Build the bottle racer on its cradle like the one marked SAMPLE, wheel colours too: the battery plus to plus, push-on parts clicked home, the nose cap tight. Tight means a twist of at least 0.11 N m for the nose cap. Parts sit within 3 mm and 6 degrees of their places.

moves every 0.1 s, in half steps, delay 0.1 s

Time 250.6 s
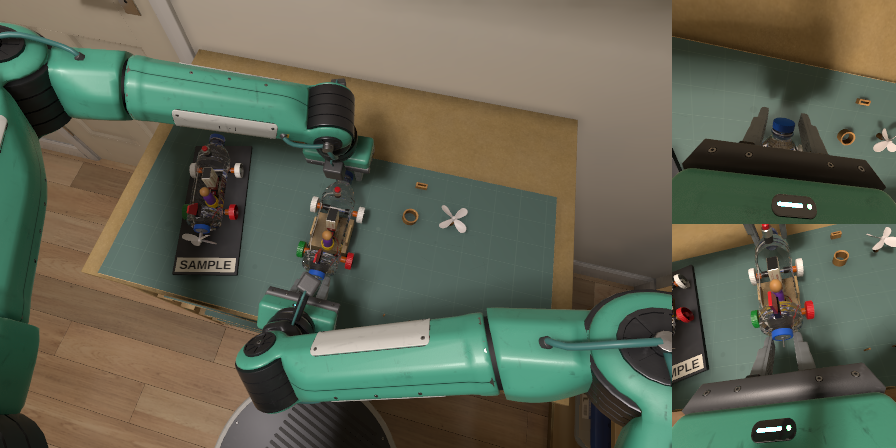C568 R487659292518570569597500475027e562583253 L500660343504599517597500475043e404581328

L496496495518500576500e660478508
L496498495517500574500
L496496495516500570500
L498498492514500565500
L498498492515500558500
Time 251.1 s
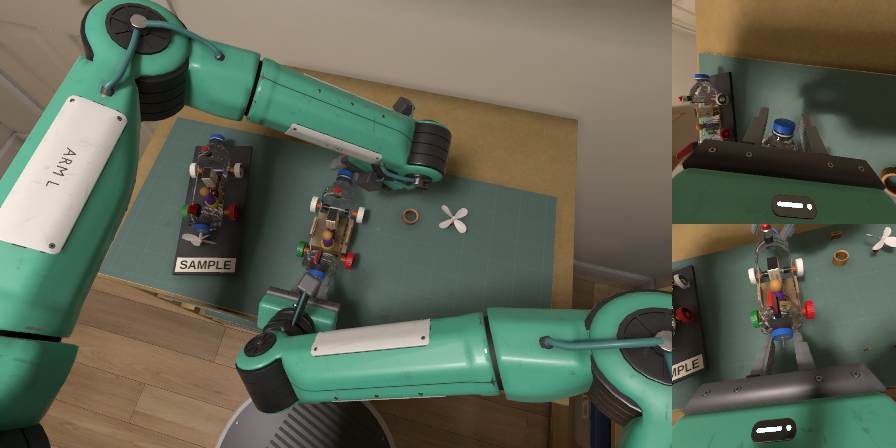C568 R487659292518570569597500475027e562583253 L499659343443575532574564481043e443575329

L498496494513500552500
L501496496510500543494e587516469
L501498496505500526500
hold
hold
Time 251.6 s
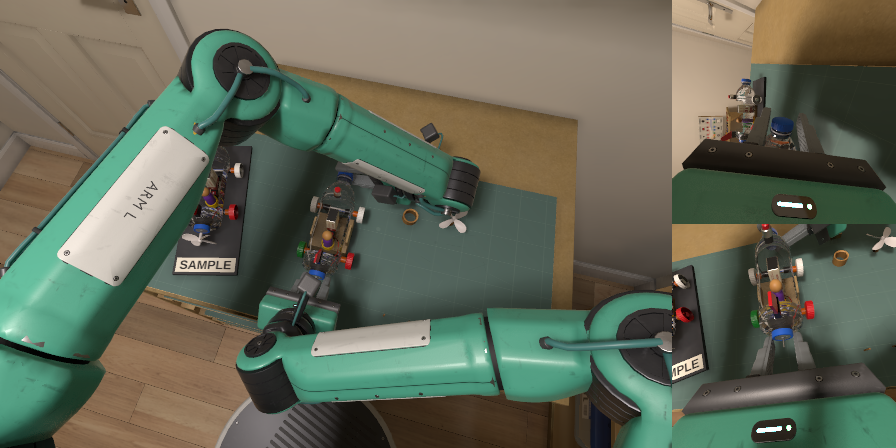C568 R487659292518570569597500475027e562584253 L499659343420547538546588488037e466580322

L499498496500500500495
hold
L501498496500500500495
hold
L499498496502500499495
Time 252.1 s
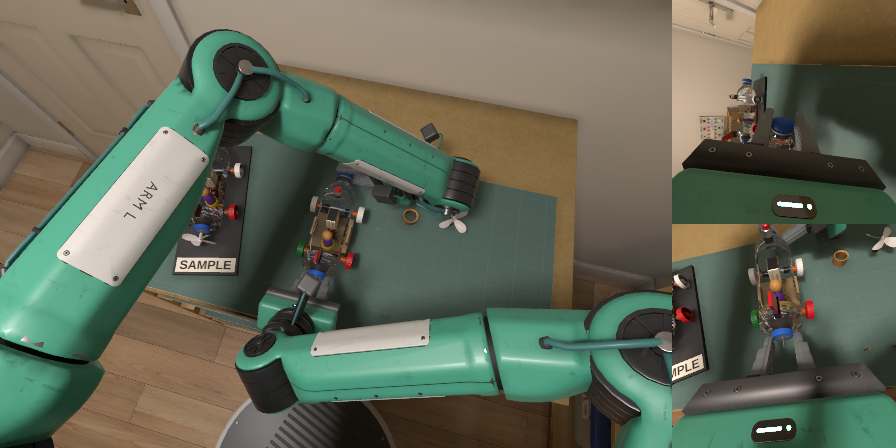C568 R487659292518570569597500474027e562584253 L498659343420546538545588488030e466580322

hold
L499498496499500498495
L499500496497500488500
L501500498495500474500
L501500496490500457500
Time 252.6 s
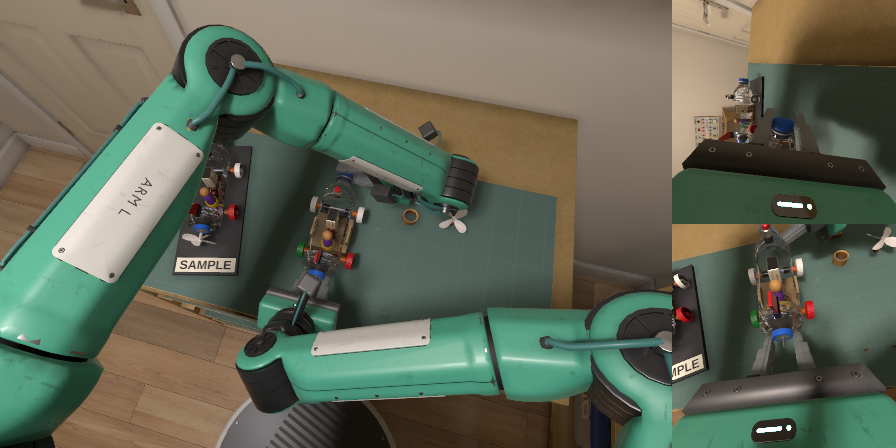C568 R487659292518570569597500475027e562584253 L498659343421549538548587487029e464579323

L501500496486500444500
L501500496485500440500
L503500495484500438500
L503500495484500438500
L503498495484500438500
